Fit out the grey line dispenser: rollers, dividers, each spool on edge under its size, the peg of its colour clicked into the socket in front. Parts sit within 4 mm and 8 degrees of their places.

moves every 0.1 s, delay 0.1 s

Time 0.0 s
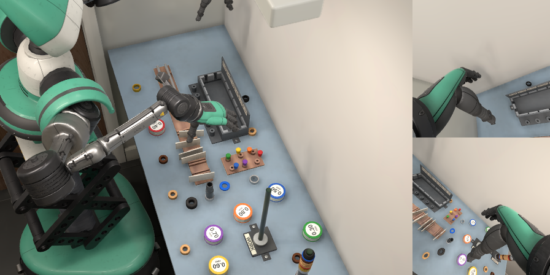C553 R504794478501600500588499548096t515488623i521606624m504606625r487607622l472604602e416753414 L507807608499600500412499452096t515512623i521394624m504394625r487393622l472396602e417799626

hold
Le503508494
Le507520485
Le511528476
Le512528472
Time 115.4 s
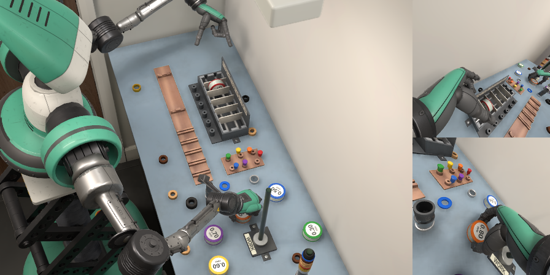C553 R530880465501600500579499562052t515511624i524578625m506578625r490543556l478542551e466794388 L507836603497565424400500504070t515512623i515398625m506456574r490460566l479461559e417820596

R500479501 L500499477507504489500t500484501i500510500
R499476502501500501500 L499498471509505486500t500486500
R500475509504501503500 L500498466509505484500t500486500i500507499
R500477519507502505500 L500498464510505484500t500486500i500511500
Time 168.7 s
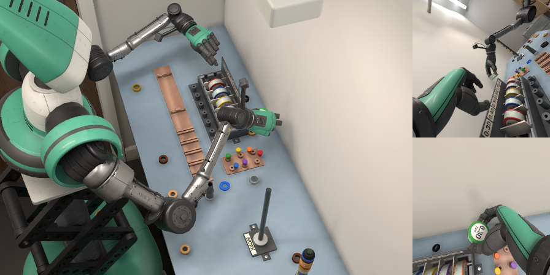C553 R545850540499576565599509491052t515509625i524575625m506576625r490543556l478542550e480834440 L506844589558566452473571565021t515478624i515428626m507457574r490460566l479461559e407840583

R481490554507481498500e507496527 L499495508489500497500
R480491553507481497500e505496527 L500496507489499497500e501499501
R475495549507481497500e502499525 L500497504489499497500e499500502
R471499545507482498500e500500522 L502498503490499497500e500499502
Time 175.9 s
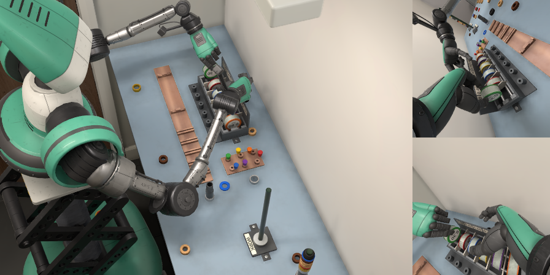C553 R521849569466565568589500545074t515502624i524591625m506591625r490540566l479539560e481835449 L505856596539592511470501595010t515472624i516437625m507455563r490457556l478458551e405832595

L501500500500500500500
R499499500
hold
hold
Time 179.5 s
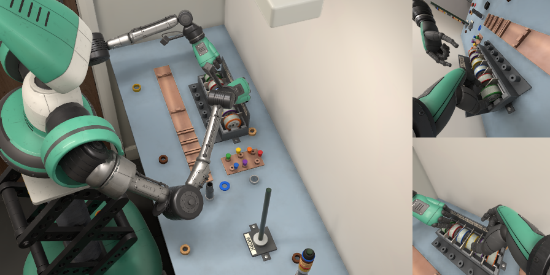C553 R521846558476583550586495551037t515513624i515586626m506544575r490540566l479539560e485830443 L506866597538592512470500595014t515474624i516435626m507455563r490457556l478458551e405834593

R497497476484495488500t500508500i500489500 L495483499
R497498476484496489500t500507500i500488500 L494480498i500498500m500501505r500502504l500500503
R497498476484496489500t500501499i500495499m500500499l500500499 L492475499m500502507r500501504l500501503
R497499476484496488500t501507498i501491498m500500497r500501498l500501498 L490471499m499502508r500502507l501502506
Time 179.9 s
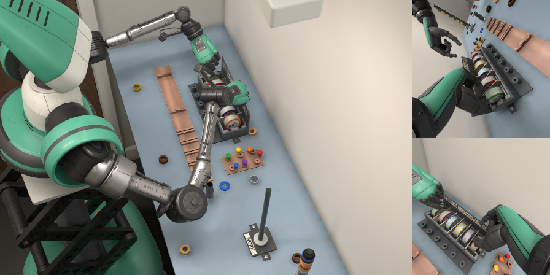C553 R520846548488595529582493557018t515525624i515572626m506544575r490540566l479539560e488824438 L504860596538592512470500595015t515474624i516434626m507456564r490457556l478458551e404833594

R497500476484495488500t500501500i500496500m501500500r500501500l500501500 L489467500i499499500m499500506r500500504
R497502476484495488500t500503500i500495500m500499500 L488466500r500500504l500500503
R497504476484496489500t501506499i501492498m500500498r500500498l500500498 L487466500m500500502r500500502l500500502
R497508476484496489500t500498500i500499500m499500501r500499501l500499500 L487465500m500499502r500500502l500500502
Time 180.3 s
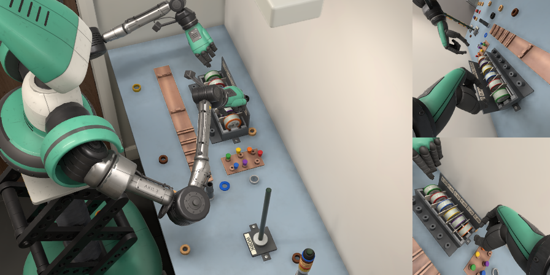C553 R520846537504600508577492564011t515528624i515566625m507543573r490541565l479540559e489820435 L500848596538592512470500595015t515475624i515432626m506457572r490459563l479460557e402831597

R497511476484496488500t500503499i500497499m500501500r500499500 L488465500
R497517476484495488500t499496501i499505501m500500502r500500502l500500502 L488465500m500499501r500501501
R497526476484496488500i499503501 L487466500r500501501l501501501
R497535476484496489500m500500501e496503492 L488466500
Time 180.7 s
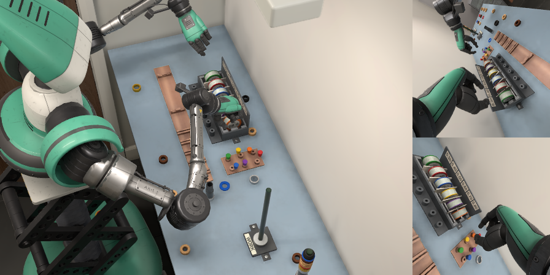C553 R520850527521597487572494569008t515530623i516562624m506543573r490540566l479539559e489818431 L495834596538592512470500595016t515475624i515432626m506456574r490459565l478460559e401828601

R497540479486496490500e495505493 L489468500
R498539483489497492500e495507495 L490472501
R498531490493498495500 L491476500
R499521496 L493481500
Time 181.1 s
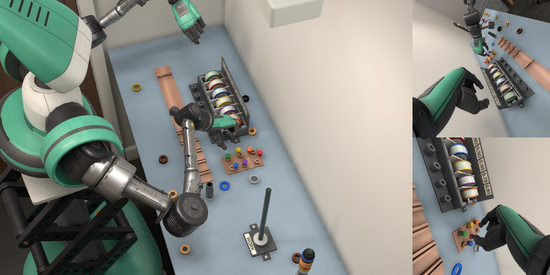C553 R519865518535589470568498574012t515528624i515566626m506543574r490540566l478539560e487820428 L490821596538592512470500595016t515475624i515432626m506456574r490460566l479461560e402824603

R499511499 L495486500
R500505500 L497491500
R500501500 L498495500
hold
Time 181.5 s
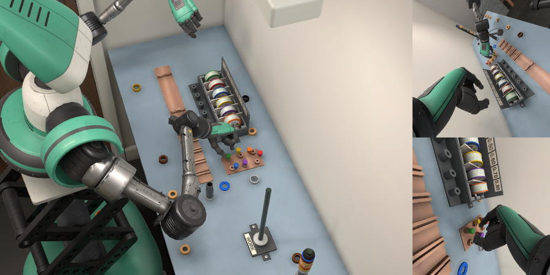C553 R519871516537587468567499574012t515528624i515566626m506543574r490540566l478539560e486822428 L488815596538592512470500595016t515475624i515432626m506456574r490460566l479461560e403822604

L500499500
hold
hold
R501503500
R501506500
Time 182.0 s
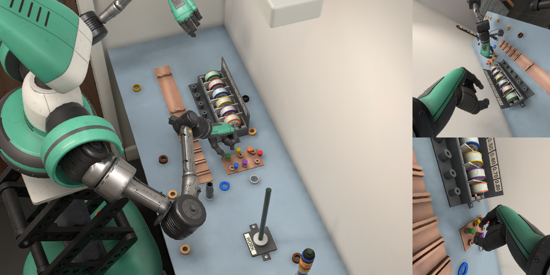C553 R519871516537587468567499574012t515528624i515566626m506543574r490540566l478539560e486822428 L488815596538592512470500595016t515475624i515432626m506456574r490460566l479461560e403821605

R500511500
R500513500
R499513499
R500510499
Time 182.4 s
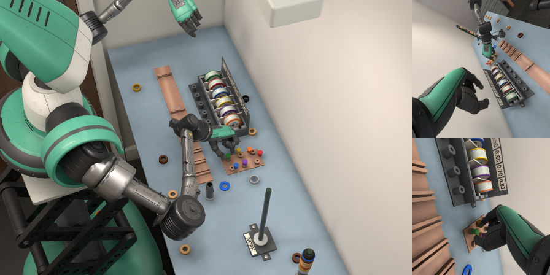C553 R520876516537587468567499574012t515528624i515566626m506543574r490540566l478539560e486823428 L488815596538592512470500595016t515475624i515432626m506456574r490460566l479461560e403821605

R500505500
L500500500
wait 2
Rt500504500i500494500
hold
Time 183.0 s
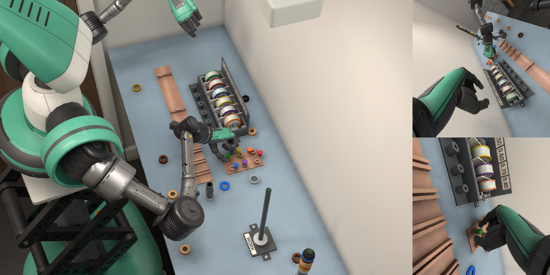C553 R520878516537587468567499574012t515528624i515566626m506543574r490540566l478539560e485824428 L488815596538592512470500595016t515475624i515432626m506456574r490460566l479461560e403821605

Ri501494500
Rt500504501i501494500
Ri501494500
Rt500504500
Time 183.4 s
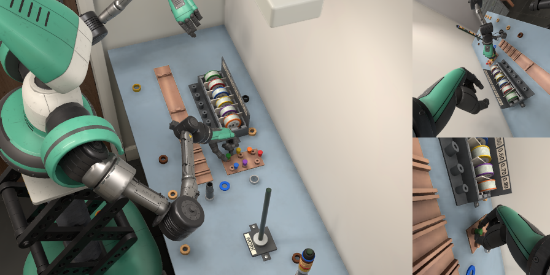C553 R520878516537587468567499574005t515532624i516560626m506543574r490540566l478539560e485824428 L488815596538592512470500595016t515475624i515432626m506456574r490460566l479461560e403821605

Rt501510496i501490496m500500499r500500499l500500499
Rt503520492i504480491m500500497r500500497l501500497
Rt504528488i506472486
Ri504473486m500500497r500500497
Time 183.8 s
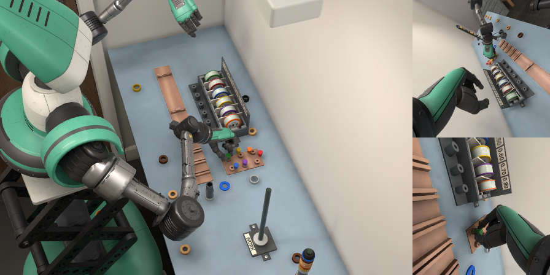C553 R520878516537587468567499574001t515534624i520557626m506544572r490540565l479539558e485824428 L488815596538592512470500595016t515475624i515432626m506456574r490460566l479461560e403821605

Ri501472486m500500497r500500497l501500497
Rm500500497
Rt506527489i505473487m500500497r500500497
Rm500500497r500500497l500500498
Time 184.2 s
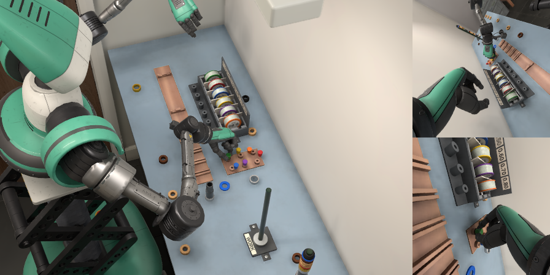C553 R520878516537587468567499574001t513534624i517556626m506544569r491540561l479539555e485824429 L488815596538592512470500595016t515475624i515432626m506456574r490460566l479461560e403821605

hold
Rm500500497r499501497l500500498
hold
R500494500
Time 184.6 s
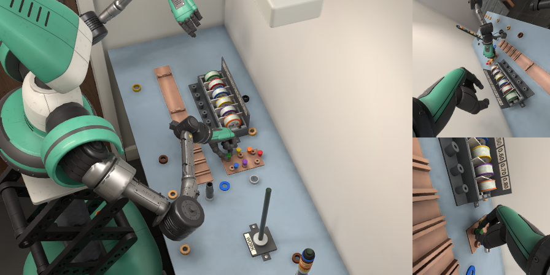C553 R520878516537587468567499574001t514534624i516556625m506544566r491540559l479539553e485824428 L488815596538592512470500595016t515475624i515432626m506456574r490460566l479461560e403821605

R500484500t506527489m500501498r500501499l500501499
R498475505500498500500
R494471514500494500500
R488475527500489500500r500501499l500501499e508494514
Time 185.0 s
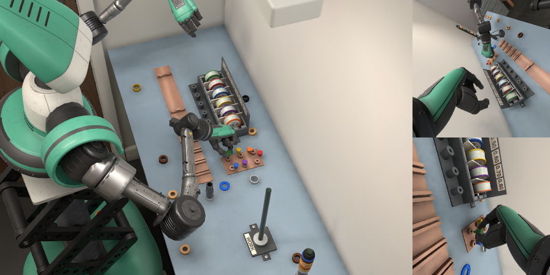C553 R520873517537587468567499575001t514534624i516556625m507545564r490541557l479540552e486823428 L488815596538592512470500595016t515475624i515432626m506456574r490460566l479461560e403821605

R483483540501484499500e508497522
R480492548501481499500e506501526
R479497549501479500500e504503528
R480497549501479500500e503502528
